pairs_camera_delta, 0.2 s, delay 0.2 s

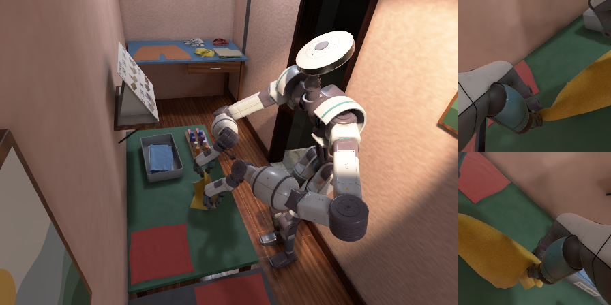R -133 110 1444, -12 69 71, -95 12 -28, 0, tips 20 47 154, 28 66 156, 6 65 154. L -73 242 1286, -8 78 62, 98 -6 20, 0, tips 21 -44 154, 32 -63 155, 6 -64 154. Base. Camera 1110, 7 -78 -62

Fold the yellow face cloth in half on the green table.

R: position x=-2 y=+12 z=+9 thumb thumb_x=+5 thumb_y=+34 thumb_z=-15 index index_x=+1 index_y=-23 index_z=-10 middle middle_x=+1 middle_y=-9 middle_z=-5 | L: position x=-3 y=+12 z=+9 thumb thumb_x=+4 thumb_y=-34 thumb_z=-14 index index_x=-4 index_y=+22 index_z=-10 middle middle_x=+1 middle_y=+8 middle_z=-4 | base forward=+0 left=+0 turn_left=+0.0
